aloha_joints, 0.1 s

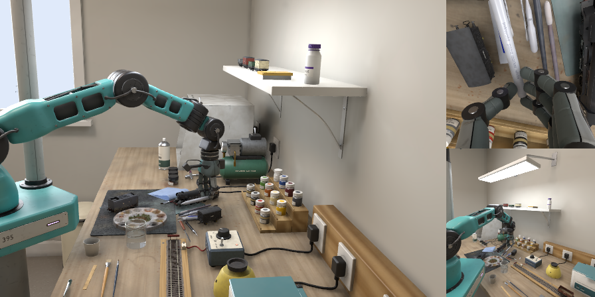R joints -69 66 57 0 56 -86, 249 602 73, 0 1 -100, -91 42 0, 6, tips 0 -11 122, 19 7 123, 0 9 124, -19 5 123. Camera 1090 -433 565, -59 77 -24, 79 61 3
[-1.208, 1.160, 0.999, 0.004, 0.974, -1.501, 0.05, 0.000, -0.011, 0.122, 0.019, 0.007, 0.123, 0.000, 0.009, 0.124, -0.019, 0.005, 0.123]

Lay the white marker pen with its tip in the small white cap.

[-1.156, 1.103, 1.085, 0.002, 0.947, -1.549, 0.00, 0.000, -0.006, 0.120, 0.019, 0.005, 0.122, 0.000, 0.003, 0.122, -0.019, 0.004, 0.122]
